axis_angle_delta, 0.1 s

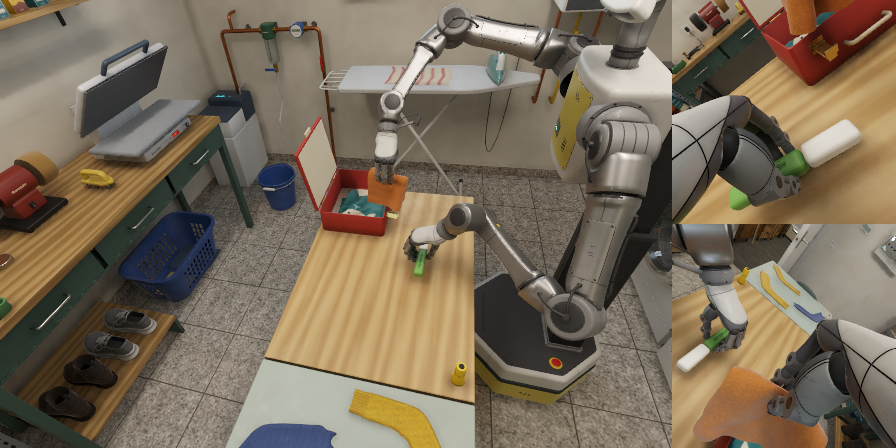R 611 111 232, 5 7 -100, -5 100 7, 7, tips 15 31 135, 25 53 135, 6 54 137, -11 53 132. L 477 244 44, 1 -4 -100, -100 5 -1, 26, tips 15 -29 134, 25 -71 136, 6 -71 135, -12 -71 131. Base. Camera 438 1062 934, 27 -69 -67, -96 -28 -10

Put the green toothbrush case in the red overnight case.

right position: 2.1 1.8 -0.1; rotation: 0.94 -0.25 -0.25 2.0; gripper: 0.0; thumb: 0.3 2.4 -0.7; index: -0.4 -1.1 -0.5; middle: 0.0 -0.8 -0.4; ring: 0.0 -0.1 -0.1
left position: 0.0 0.0 0.0; gripper: 1.0; thumb: 0.0 -0.6 -0.1; index: -0.1 0.3 -0.1; middle: 0.0 0.2 0.0; ring: 0.0 0.1 0.0
base: 0.0 0.0 0.0
